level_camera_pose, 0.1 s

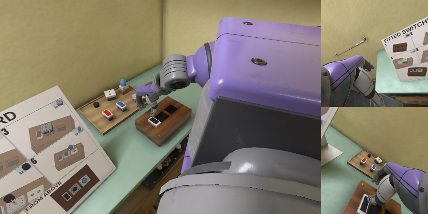R -49 408 411, -1 100 0, -73 -1 69, 39, tips 15 20 124, 23 74 125, 6 74 125, -10 40 66. L -366 236 -170, 0 100 0, 95 0 -30, 96, tips 15 12 123, 21 -106 124, 4 -106 125, -13 -107 122. Base. Head -73 44. Camera 501, 0 69 72, 100 0 0
R488602353499600500427499569039t500500500i500500500m500500500r500500500 L409559207500600500595500470096t500500500i500500500m500500500r500500500 B500500500 E500500

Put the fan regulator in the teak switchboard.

R485596361498600501432498573045t500495500i500505500m500505500 E501500
